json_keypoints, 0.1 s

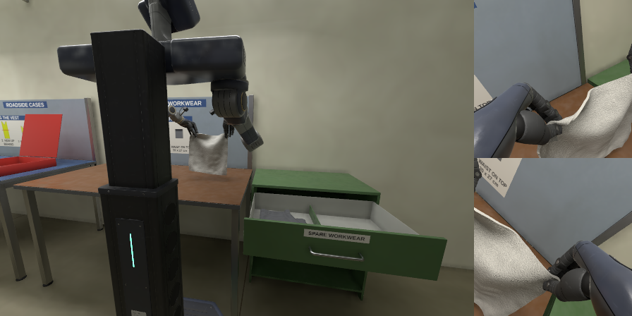R 668 -74 1128, 20 4 -98, 96 20 21, 0, tips 17 40 125, 22 52 126, 5 48 127, -12 47 122, -28 49 110. L 671 143 1129, 10 -45 -89, -96 19 -21, 0, tips 14 -38 125, 21 -53 126, 4 -54 125, -13 -47 121, -28 -49 109. Base. Camera -540 -328 1199, 97 14 -18, 15 -99 1
{"right": {"points": [643.6, -79.4, 1245.5, 658.5, -76.1, 1126.1, 677.6, -72.1, 1130.3], "thumb": [16.7, 40.1, 125.3], "index": [22.3, 51.9, 126.2], "middle": [5.0, 48.1, 126.6], "ring": [-12.1, 47.4, 122.0], "little": [-28.0, 48.6, 109.7]}, "left": {"points": [658.1, 197.3, 1235.5, 660.8, 145.1, 1127.0, 680.5, 141.3, 1131.2], "thumb": [13.7, -38.0, 125.4], "index": [21.4, -53.2, 126.5], "middle": [4.3, -53.7, 125.3], "ring": [-12.7, -46.7, 121.3], "little": [-28.1, -49.2, 108.8]}, "base": [0.0, 0.0, 0.000]}

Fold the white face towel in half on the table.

{"right": {"points": [661.5, -81.1, 1232.1, 679.2, -77.3, 1113.1, 698.2, -73.5, 1117.7], "thumb": [20.7, 79.8, 103.2], "index": [18.4, 29.4, 115.2], "middle": [5.0, 35.6, 119.3], "ring": [-12.0, 47.3, 122.0], "little": [-28.0, 48.5, 109.7]}, "left": {"points": [678.3, 196.4, 1221.4, 681.7, 146.5, 1111.8, 700.8, 142.3, 1116.1], "thumb": [20.2, -79.9, 102.9], "index": [18.7, -28.4, 114.9], "middle": [4.8, -43.0, 120.2], "ring": [-12.6, -47.1, 121.5], "little": [-28.0, -49.2, 108.8]}}
